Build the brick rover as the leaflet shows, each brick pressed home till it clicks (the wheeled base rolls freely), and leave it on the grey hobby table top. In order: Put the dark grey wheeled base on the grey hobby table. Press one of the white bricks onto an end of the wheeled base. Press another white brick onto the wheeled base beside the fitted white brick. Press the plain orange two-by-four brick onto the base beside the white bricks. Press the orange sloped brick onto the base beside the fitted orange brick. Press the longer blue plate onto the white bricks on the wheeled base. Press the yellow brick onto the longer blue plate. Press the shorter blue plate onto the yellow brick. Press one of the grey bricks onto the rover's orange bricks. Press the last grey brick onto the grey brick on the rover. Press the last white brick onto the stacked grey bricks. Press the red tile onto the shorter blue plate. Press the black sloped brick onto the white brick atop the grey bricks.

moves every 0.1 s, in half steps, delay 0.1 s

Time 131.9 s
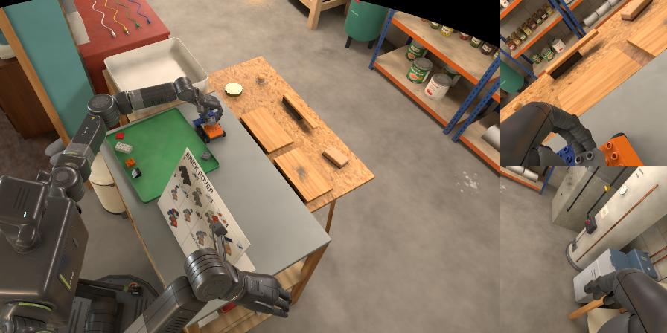C554 R518711314500600500600500503096t515488623i521606624m504606625r487607622l472604602e441707275 L477798528500600497412499452024t509474623i525437625m509433626r490457556l478459551e383752490

Lt512458480m496524488
hold
hold
Lt510457479i495521491
L495496498
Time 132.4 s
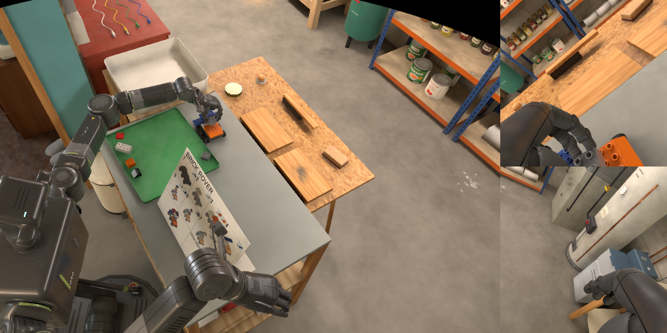C554 R518711314500600500600500503096t515488623i521606624m504606625r487607622l472604602e441707275 L477798528500600497412499452025t514475624i525435625m503435625r490457556l478459551e383752490

Li496522491m502521490
hold
Lt503457480i498524491m502518492
hold
Lt502457479
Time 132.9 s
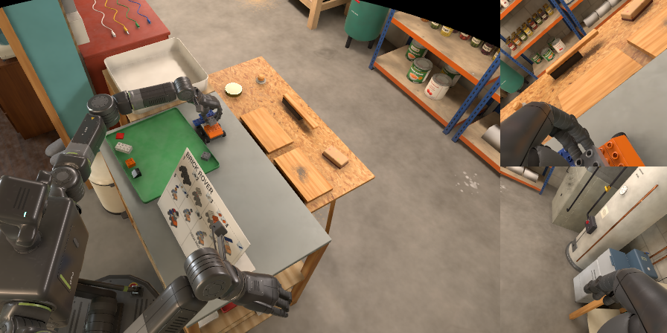C554 R518711314500600500600500503096t515488623i521606624m504606625r487607622l472604602e441707275 L477798528500600497412499452025t519474624i522433625m504436625r490457556l478459551e382752490

L497504499501506497500
L497516499500516496500t501458480
L496524501502520493500
L496522501
L497514499
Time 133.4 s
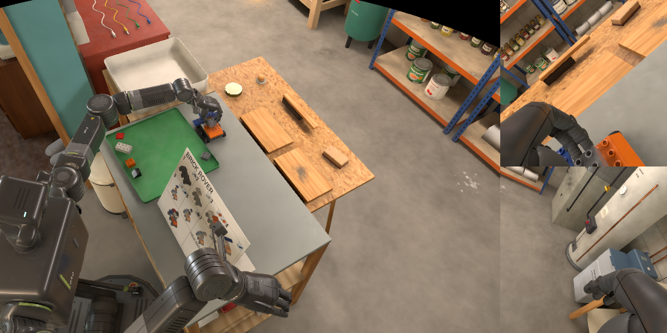C554 R518711314500600500600500503096t515488623i521606624m504606625r487607622l472604602e441707275 L477801529503600497408501460025t517474624i522433625m504436625r490457556l478459551e382752490

hold
L499502496t501458480m502519491
L497502499
L497502499
hold
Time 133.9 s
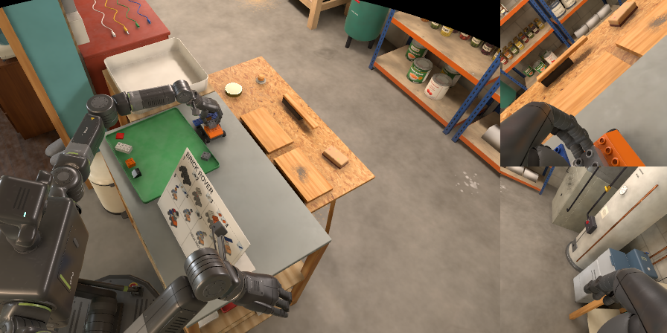C554 R518711314500600500600500503096t515488623i521606624m504606625r487607622l472604602e441707275 L477803529504600497408502460025t517474624i522434625m507435625r490457556l478459551e381753490

hold
hold
L499506498
L499512498
L499518498
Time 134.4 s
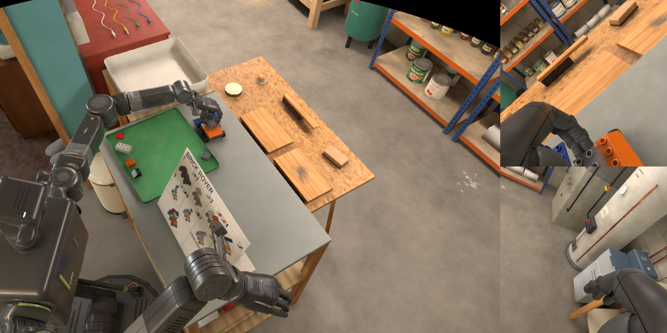C554 R518711314500600500600500503096t515488623i521606624m504606625r487607622l472604602e441707275 L477803529504600497408502460025t516475624i522434625m508435625r490457556l478459551e381753490

L499522498
L499524498
L497526499
hold
L498524501t504457480m497520490
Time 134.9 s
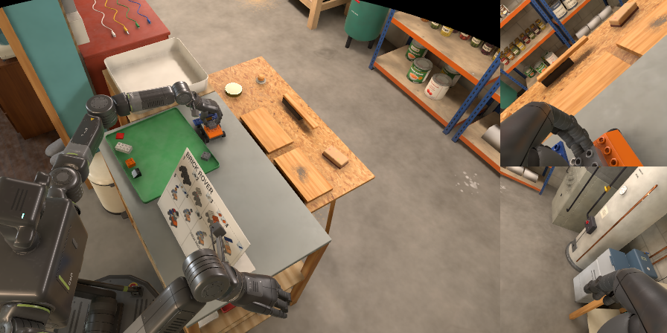C554 R517711314500600500600500503096t515488623i521606624m504606625r487607622l472604602e441707275 L477804528505600497408504460025t516474624i522434625m508435625r490457556l478459551e381753490

L498518501500502504500
L498512501
L500506500
L499502498
L499502498
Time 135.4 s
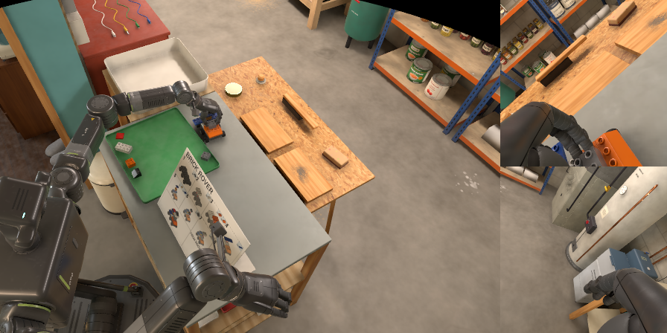C554 R518711314500600500600500503096t515488623i521606624m504606625r487607622l472604602e441707275 L477804529504600497408502461025t516475624i522434625m504435624r490457556l478459551e382753490

hold
hold
hold
L499500498t502477493i500512497m501510496
Lt500501500i500501500m500501500
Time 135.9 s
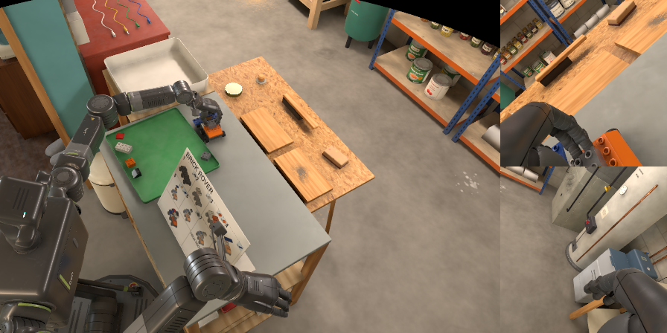C554 R518711314500600500600500503096t515488623i521606624m504606625r487607622l472604602e441707275 L477804529503600497408502461025t516475624i522434625m505435625r490457556l478459551e382753490

L499498498i500499500m500499500
Lt500501500i499498500m499499500
L497496497t500501500i499498500m500498500
L497490497i500497500m500497500
L497468497t500507500i501492500m500490500r500502504l500500502
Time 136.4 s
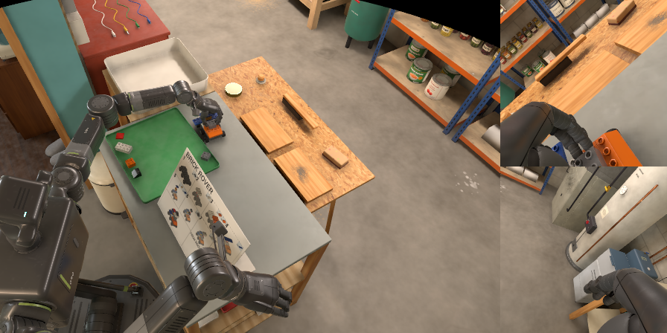C554 R518711314500600500600500503096t515488623i521606624m504606625r487607622l472604602e441707275 L477804529503600497408502461032t516478624i521431626m505432625r490457556l478459551e381753490

L498452490500504500500i501491500m501490500l500501503
L493458458502522499500t500505500i501494500m501493500r500502507l501502506
L486482422502542499500i501498500r500500504l500501503
L481512398504560500500t500499500m501500500r500500504
L481530392503566501500i501500500r500500502l500500502
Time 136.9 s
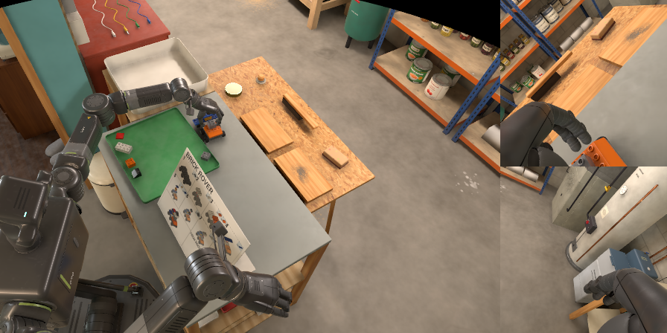C554 R518711314500600500600500503096t515488623i521606624m504606625r487607622l472604602e441707275 L475798520503600498403502477046t515484624i523423626m505423625r490459562l478460556e378752490

L480542390503570503500r500500502
L482542394503568503500r500500502
L485536409503558501500l500500502
L487526430501544502500r500501501
L491518459501526502500r500501501l501500501
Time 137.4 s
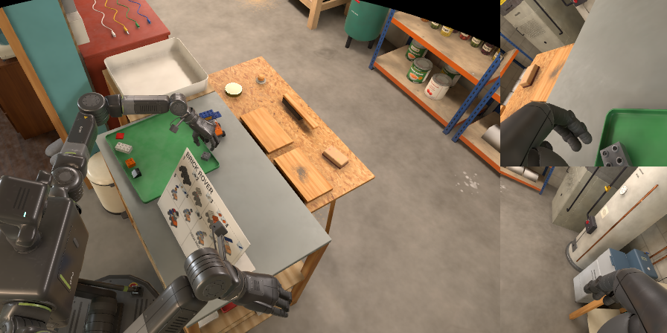C554 R518711314500600500600500503096t515488623i521606624m504606625r487607622l472604602e441707275 L471808496500600500405500531045t516483624i524423626m506423625r490459565l478460559e373752490

L495510481
Ll501501501
hold
hold
L497514499
L497528499500502500500
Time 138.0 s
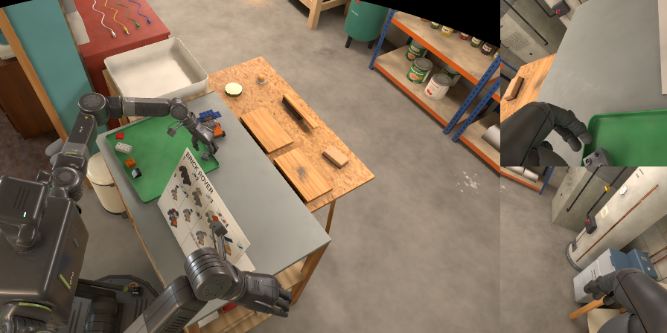C554 R518711314500600500600500503096t515488623i521606624m504606625r487607622l472604602e441707275 L471809493500600501407500536045t516483624i524423626m506423625r490460566l479461560e374752490

L497534499
L499524498
L499514498
hold
hold
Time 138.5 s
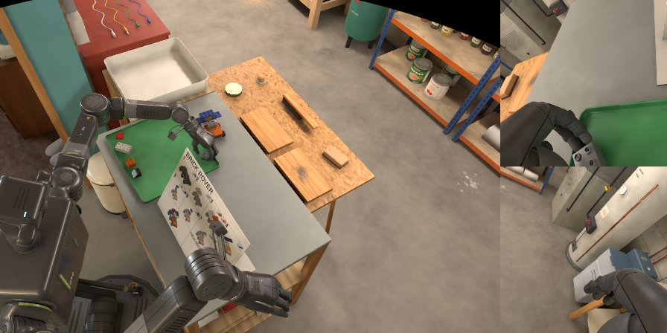C554 R518711314500600500600500503096t515488623i521606624m504606625r487607622l472604602e441707275 L471816493500600500407499537045t516483624i524423626m506423625r490460566l479461560e375752490

hold
Lt499495500i500506500m500504500
hold
Li500506500m500504500
Lt500496500i500506499m500504500
Lt500496500i500506500m500504500
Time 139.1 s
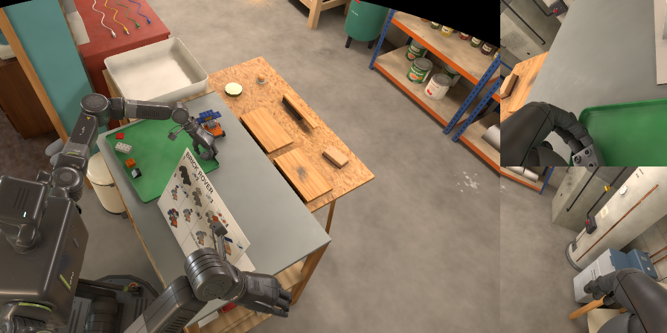C554 R518711314500600500600500503096t515488623i521606624m504606625r487607622l472604602e441707275 L471816493500600501407499537036t515479624i524429626m506427625r490460566l479461560e375752490

Li500505500m500504500
Lt500499500i500502500m500504500
Lt500501500i500499500m500504500
Lt501491498i499505499m500503499l500500499
Lt503473492i498514496m500510496r500500497l500500498
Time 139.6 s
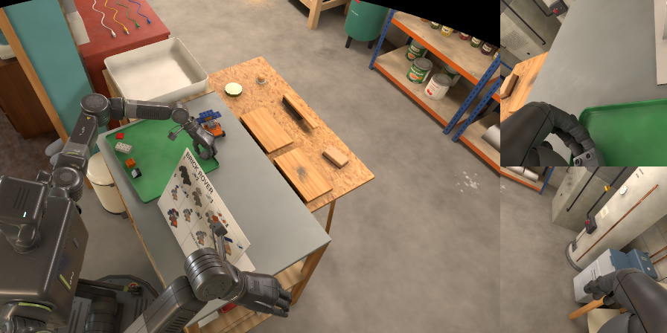C554 R518711314500600500600500503096t515488623i521606624m504606625r487607622l472604602e441707275 L471816493500600501407499537030t515478625i524433626m506432625r490460566l479461560e375752490

Lt505458482i497521492m499517492l501500497
Lt505456480i497523491m499519491r500500497
L497486499t505457480i497524491m499520491r500500497l501499497
L499466503499498498500r500500497
L503444525499482498500r500500497l500500498
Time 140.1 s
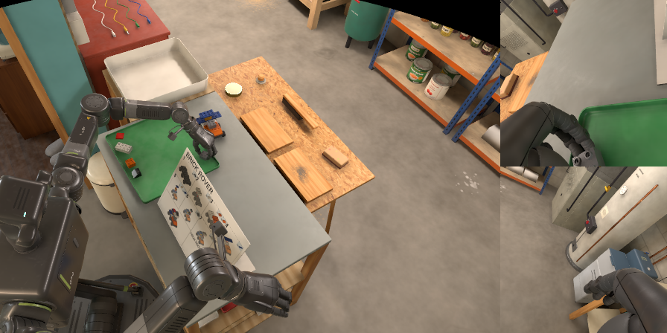C554 R518711314500600500600500503096t515488623i521606624m504606625r487607622l472604602e441707275 L470815494500600501407499537025t515474624i524434625m506433625r490460562l479461556e374752490

L508434557500456500500r500500497l500500498
L512434585500434500500
L514436601500424500500i497524490r500499497l500499498
L514442606500422500500
L516444605502424499500
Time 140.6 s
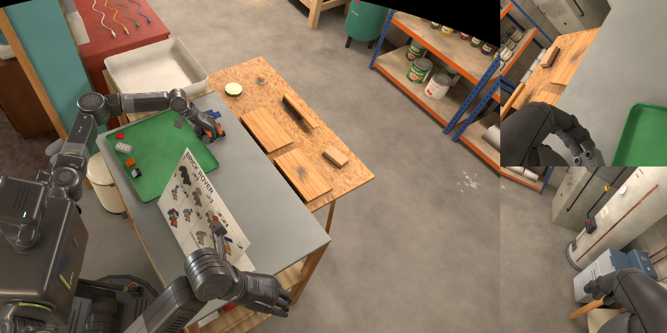C554 R518711314500600500600500503096t515488623i521606624m504606625r487607622l472604602e441707275 L473801510500600500400500495025t515474624i525435625m506433625r490460558l479460553e375751490

L515452591502434499500r499499499l500499499
L511464570502448499500
L505480543502468499500
L501494519t506457479i495523491r500499499l500499499
hold
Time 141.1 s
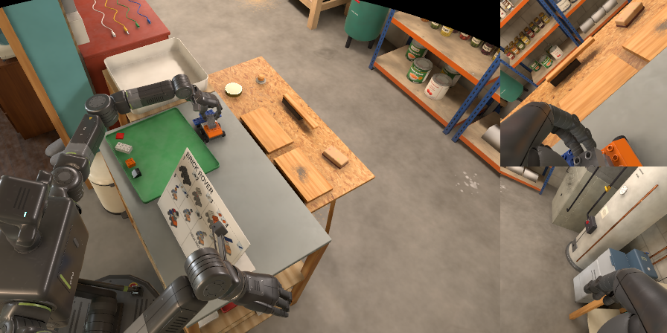C554 R518711314500600500600500503096t515488623i521606624m504606625r487607622l472604602e441707275 L476793527500600500411500455025t514474624i526435625m507433625r490459557l478459552e381752490

hold
hold
hold
L502510499498488501500
L502520499497478499500
L502524499497482499500
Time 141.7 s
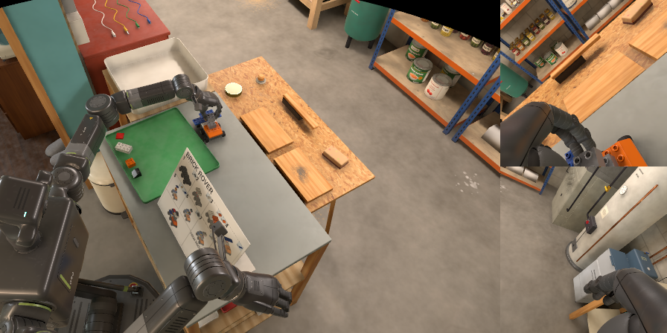C554 R518711314500600500600500503096t515488623i521606624m504606625r487607622l472604602e441707275 L476794528500600499414500449025t514474624i525435625m507433625r490458556l478458551e382753490

L499518498
L497510499500498500500
Lt507457479i495524490r500499499
L499500498
L499502498
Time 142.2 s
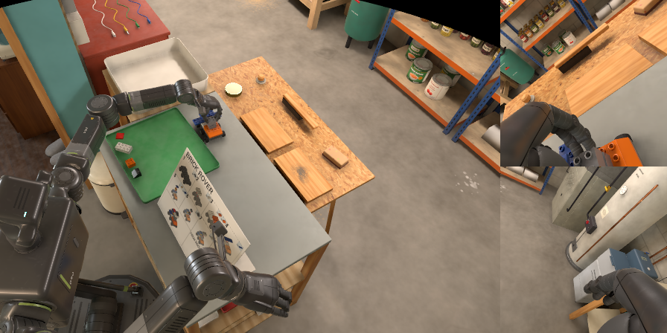C554 R518711314500600500600500503096t515488623i521606624m504606625r487607622l472604602e441707275 L477798528501600499417500444025t515474624i522434625m506433624r490458556l478458551e382753490

hold
hold
hold
L497496499
L497490499
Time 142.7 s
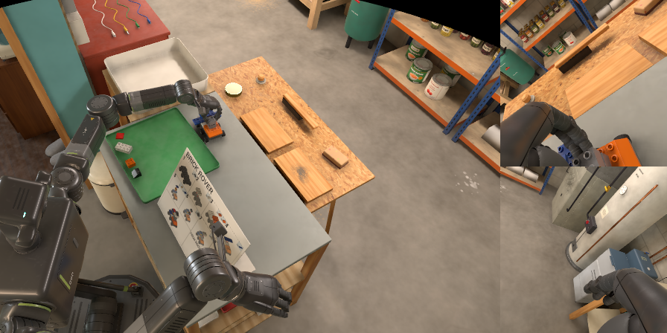C554 R518711314500600500600500503096t515488623i521606624m504606625r487607622l472604602e441707275 L477798528501600499417500444025t516474624i520434625m506434624r490457555l478458551e382753490

L497488499500498500500
L497486499
L497492499498498501500t503457479m500518492
L497498499
hold
